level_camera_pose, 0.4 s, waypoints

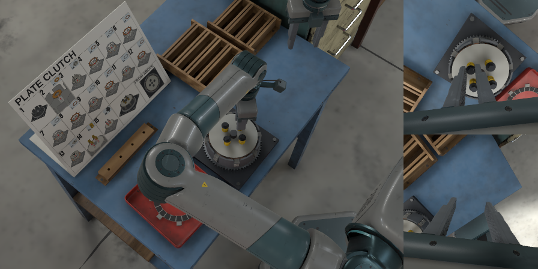R 288 1162 861, 0 100 0, 99 0 11, 60. L 111 1250 656, 0 100 -1, 10 -1 -100, 18. Camera 2140, 0 90 44, 100 0 0
R572790465500600500599500511060 L528813414500600499510499400018

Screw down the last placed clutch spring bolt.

L528812414500600500590500457018
